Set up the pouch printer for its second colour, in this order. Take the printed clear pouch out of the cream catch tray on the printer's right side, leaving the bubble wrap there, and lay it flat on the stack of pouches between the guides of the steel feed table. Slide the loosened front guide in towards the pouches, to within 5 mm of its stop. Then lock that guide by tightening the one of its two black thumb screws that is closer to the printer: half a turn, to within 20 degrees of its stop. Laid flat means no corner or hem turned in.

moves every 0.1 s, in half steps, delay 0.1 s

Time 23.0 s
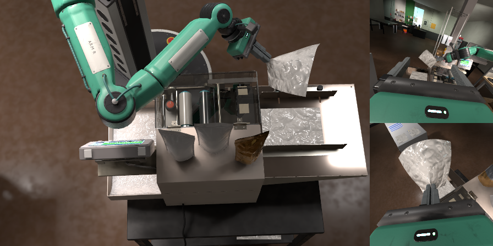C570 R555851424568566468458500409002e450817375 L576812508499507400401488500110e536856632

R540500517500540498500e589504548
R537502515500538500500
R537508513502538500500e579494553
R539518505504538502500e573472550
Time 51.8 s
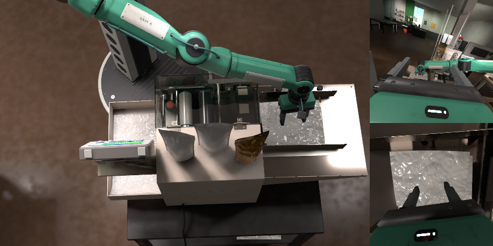C570 R582935405499596472401494485066e497850432 L575820508499507400401488500110e536863632

hold
hold
R490518501
hold
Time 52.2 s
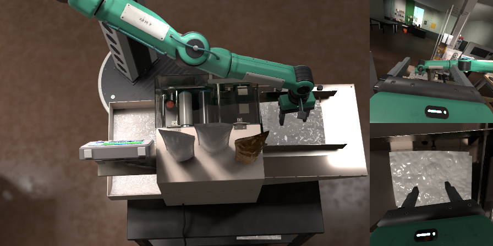C570 R582935405499596472401495485070e497850432 L575820508499507400401488500110e536863632

hold
R490516501
hold
R490518501
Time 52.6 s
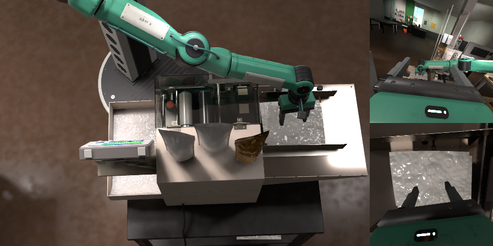C570 R582935405499596472401495485070e497850432 L575820508499507400401488500110e536863632

hold
hold
hold
R490510501
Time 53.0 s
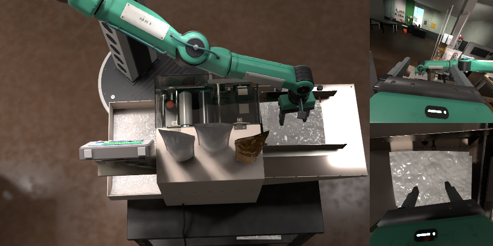C570 R582935405499596472401495485070e497850432 L575820508499507400401488500110e536863632

R488504501500502502497
R488488503500502500500
R489470509500502498492
R489450517500504496500
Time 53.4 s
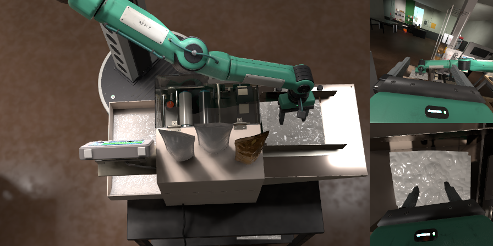C570 R582934405498596472401494486060e495850428 L576820508499507400401488500110e536863632

R489440529498504496500
R489440537497504494500
R489446539497506494500
R493458531498506496500
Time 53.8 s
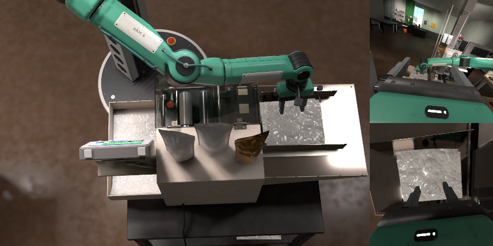C570 R580922411501596471401498489060e490848417 L575820508499507400401488500110e536863632

R494472521498504498500
R495486510
hold
hold
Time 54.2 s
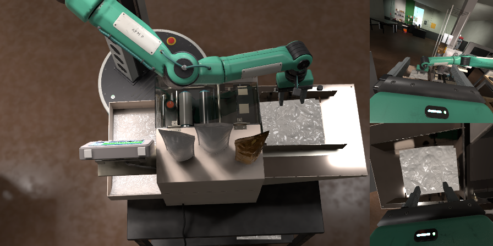C570 R579917415502595469400499491060e489846414 L576820508499507400401488500110e536863632

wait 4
R498500500
hold
hold
hold
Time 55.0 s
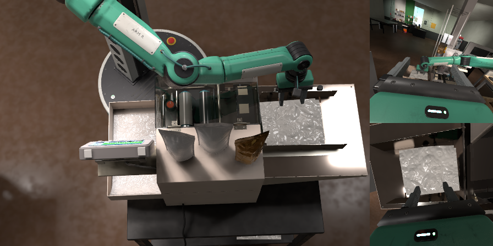C570 R580918415502595469400499491060e489846414 L576820508499507400401488500110e536863632

R495496507502496500490
R493494513504490502480
R488492523508482503500
R485492531512476505491
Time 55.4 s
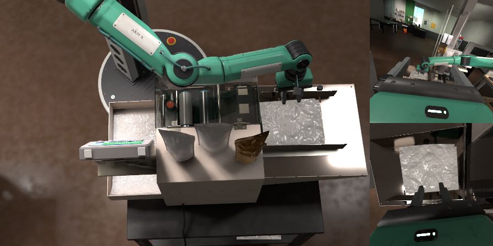C570 R579917417502596472401498486040e488846414 L576820508499507400401488500110e536863632

R481490536515470507500
R481490540515468509500
R482494542515468509500
R482502544515470511500
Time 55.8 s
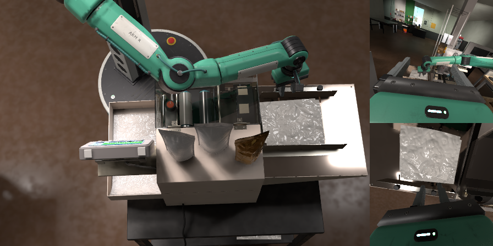C570 R576915425502598482407496464031e486846410 L576820508499507400401488500110e536863632

R482512542515472513500
R485520539513474513497
R489520529509480509497
R492514519505488508500
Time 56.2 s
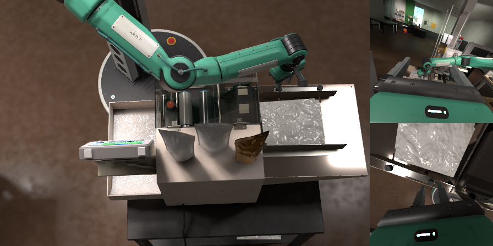C570 R573919434497600492416493446028e486848412 L576820508499507400401488500110e536863632

R493506509502494504500
hold
hold
R498498500
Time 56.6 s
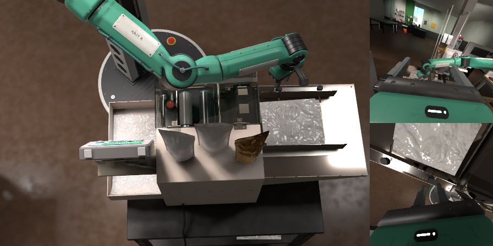C570 R573920435494600493419492442028e487849414 L576820508499507400401488500110e536863632

hold
hold
hold
R496504498
R496512498
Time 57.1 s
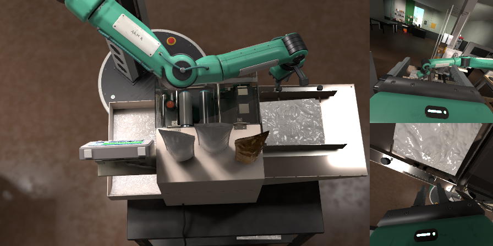C570 R573920435494600493419492442028e487849414 L576820508499507400401488500110e536863632

R494524499
R494532499
R494534499
R496532498
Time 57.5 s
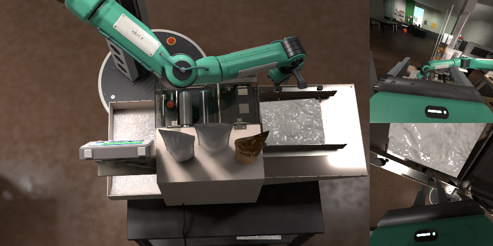C570 R572926435494600493419491442028e487851415 L576820508499507400401488500110e536863632

R496526498
R496520498
R496512498
R496508498
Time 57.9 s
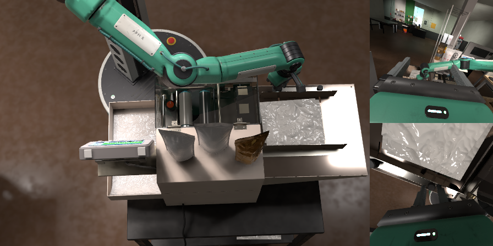C570 R572932435494600493419492442028e487853417 L576820508499507400401488500110e536863632

hold
hold
R496496500500500500487
hold
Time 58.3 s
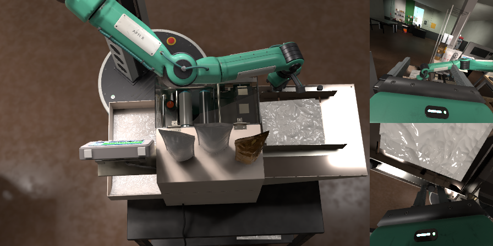C570 R572933434494600493419492442028e487854418 L576820508499507400401488500110e536863632

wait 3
R498498498500500500493
R498498498500500500504
hold
hold
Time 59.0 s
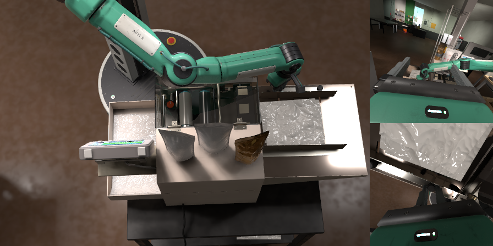C570 R572933434494600493419492442019e487854418 L575820508499507400401488500110e536863632

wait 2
R497498494
R497498488
R498498478
R498498472
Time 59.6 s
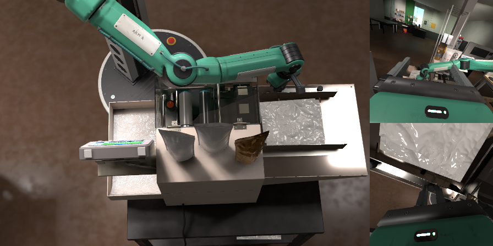C570 R572933433494600493419492442019e487854418 L576820508499507400401488500110e536863632

R497498466
R497498466
R498498472
R496498480
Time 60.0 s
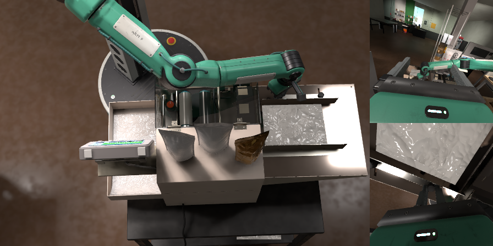C570 R572933427494600494419492442019e486853416 L576820508499507400401488500110e536863632

R497498486
hold
R497498492
hold
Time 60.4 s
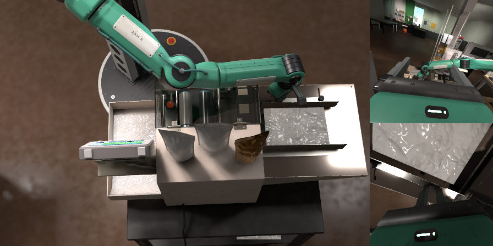C570 R572933424494600494419492442019e486853415 L576820508499507400401488500110e536863632

hold
R497498494496540496500
R497498494493580493500
R495498492491602491500
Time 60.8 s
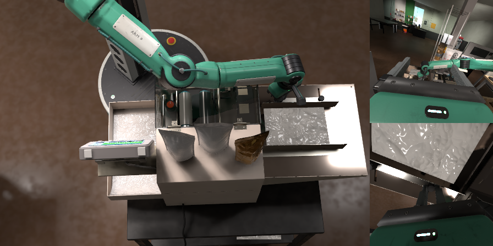C570 R572933425494600494413492451019e486853416 L576820508499507400401488500110e536863632

R495498492491608491500
R495498492491614491500
R495498492491606491500
R493498493493568493500
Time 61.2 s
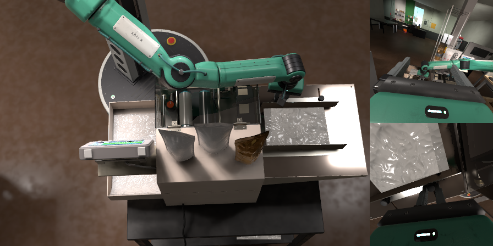C570 R573933424494600493403496526019e486855417 L576820508499507400401488500110e536863632

R493498493496528496510
R493498493498506498508
R493498495
hold
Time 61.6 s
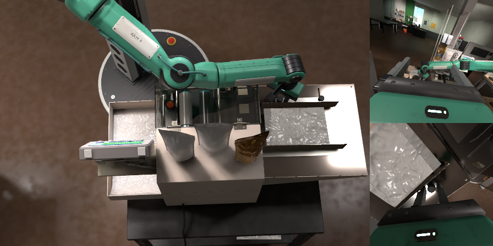C570 R572933424494600493415499553027e485856417 L576820508499507400401488500110e536863632

R496498498498496500500
R496498498500462502500
R496498498505424506500
R496498498507402507500
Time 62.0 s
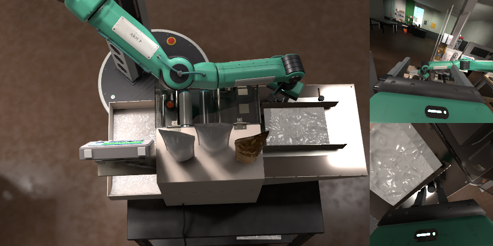C570 R572933424495600493410498543027e485856416 L576820508499507400401488500110e536863632

R496498500507392509500
R496498502507388509500e508494503
R498496502507396507500
R496498500504434504500
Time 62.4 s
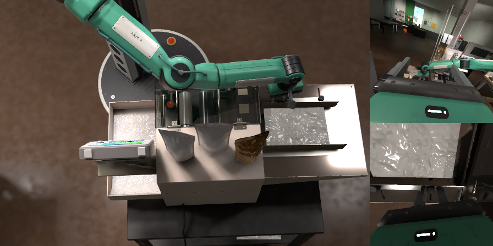C570 R572933423494600494405493469027e486854415 L576820508499507400401488500110e536864632

R498498498500474502500
hold
R498498498
hold
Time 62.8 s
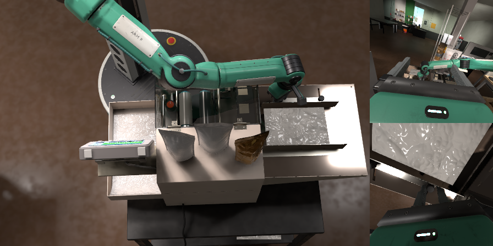C570 R572933424494600493419491442027e486853415 L575820508499507400401488500110e536864632

R498498498500502498487
hold
hold
hold
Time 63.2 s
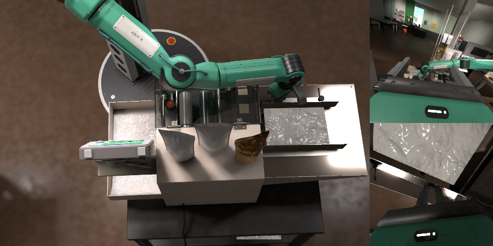C570 R572933424495600493419492442019e486853415 L576820508499507400401488500110e536863632

R496498496498522498500
R496498496496560496494
R496498496493592493500
R495498494493608491500
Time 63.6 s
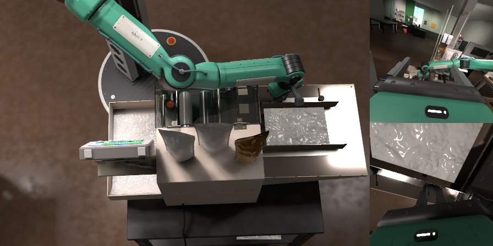C570 R572933424494600493410492458019e486854416 L576820508499507400401488500110e536863632

R495498494493614491500
R493498495491614491500
R493498495493590491500
R493498495495548494500
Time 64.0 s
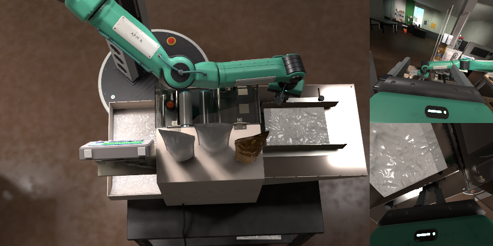C570 R572933424494600493406497535019e485856417 L576820508499507400401488500110e536863632

R493498495498516496510
R493498495498504498508
hold
hold
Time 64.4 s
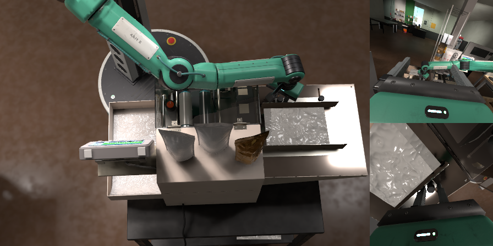C570 R572933424494600494415499553027e485857417 L575820508499507400401488500110e536863632

R498498496498480502500
R496498498502442504500
R498498498505412506500
R498498500507396507500
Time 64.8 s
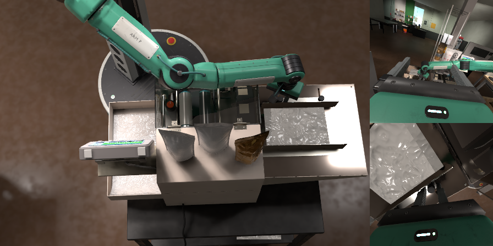C570 R572933424494600493407497536027e485856416 L576820508499507400401488500110e536864632

R498498500507390509500
R496498500507390509500
R496496500505414506500
R496496500502456502500
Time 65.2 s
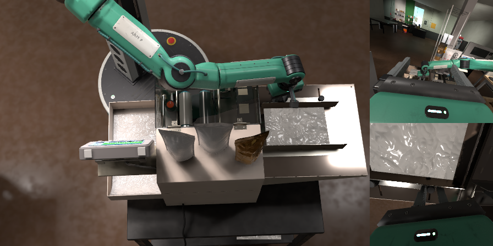C570 R572933423494600493409492459027e486853415 L576820508499507400401488500110e536864632

R496498500
R498498498500498500500
R498498498500500500487
hold
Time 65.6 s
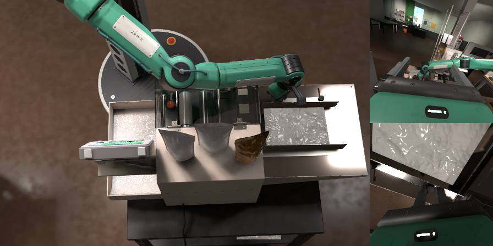C570 R572933424495600493419492442027e486852415 L576820508499507400401488500110e536864632

hold
hold
R496498496500508500500
R496498496498540498494
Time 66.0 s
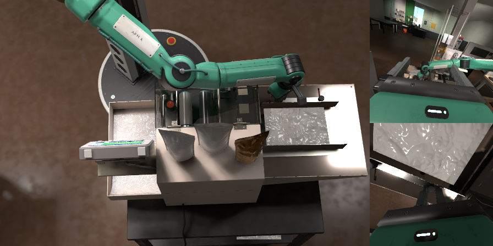C570 R572933424495600494419492442019e486852415 L576820508499507400401488500110e536863632

R496498496493576495500
R495498494491600491500
R495498494491610491500
R495498494493616491500e495518512
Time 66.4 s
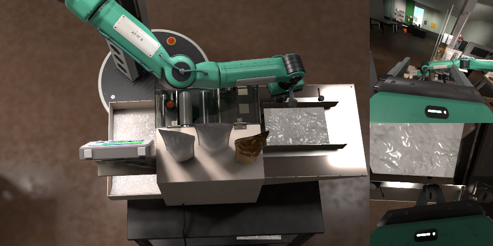C570 R572933424494600493401493484019e486854416 L576820508499507400401488500110e536863632

R495498494493608491500
R494498497493568493500
R496498498496528496505
R496498500498508498504
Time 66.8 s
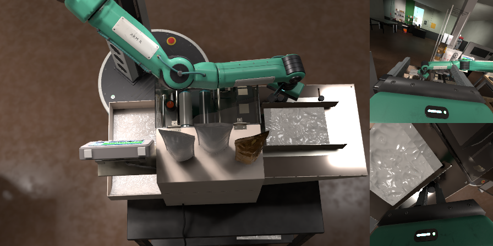C570 R572933424494600493414498551019e485857417 L576820508499507400401488500110e536863632

R496498500500504498500
hold
hold
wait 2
R496498500500502498510
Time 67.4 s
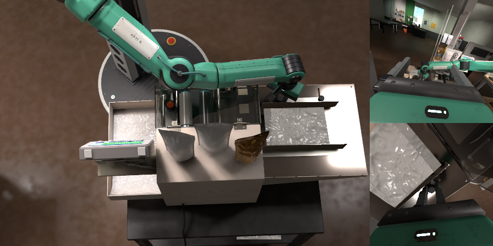C570 R572933424494600492415499553019e485857417 L576820508499507400401488500110e536864632

R496498500500502498508
hold
hold
R498492498
R500482498
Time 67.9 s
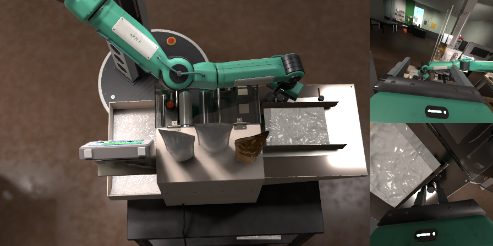C570 R572933424494600493416499554027e485857417 L576820508499507400401488500110e536864632

R500466498
R500448500
R502438502494496501503
R502440502490490503500
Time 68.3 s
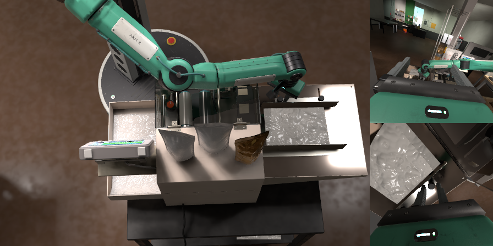C570 R572927424494600493416499554027e485855415 L576820508499507400401488500110e536864632

R504446504484484503504
R504456502478478506500
R504460502476476506500
R502462502476476506500
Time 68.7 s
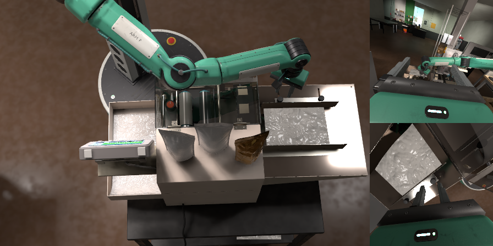C570 R574916424493598481410502544032e487849414 L576820508499507400401488500110e536864632

R504460502476474506504
R504460502474474506500
R504460500474474506503
R506462501476474506500
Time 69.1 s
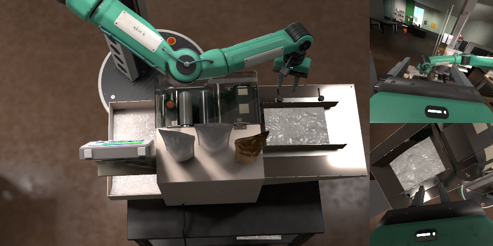C570 R575908425494593463403504526036e491843415 L576820508499507400401488500110e536864632

R506462501476476506500
R504464502478478506500
R502470500482482506500
R502478500486488503500
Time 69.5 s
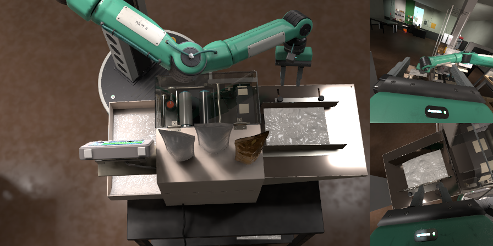C570 R577901425498585447400502507039e494837416 L576820508499507400401488500110e536864632

R500486502492492503500
hold
hold
hold
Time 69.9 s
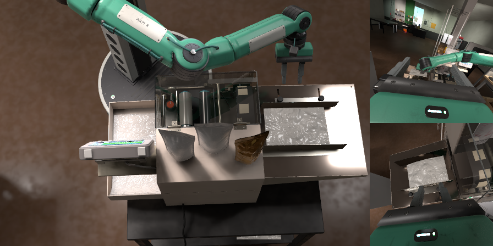C570 R578898425500581441400500500039e495835417 L576820508499507400401488500110e536864632

hold
hold
hold
hold
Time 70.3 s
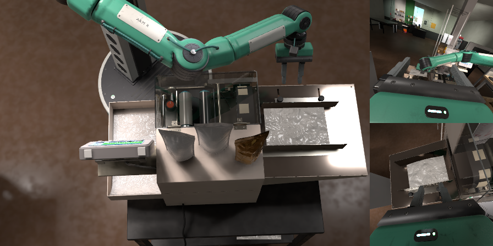C570 R578898425500581441400500500039e495835417 L576820508499507400401488500110e536864632

hold
hold
hold
hold
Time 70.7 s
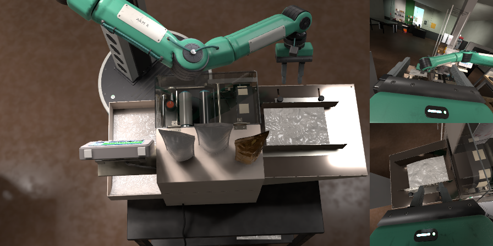C570 R578898425500581441400500500039e495835417 L576820508499507400401488500110e536864632

done
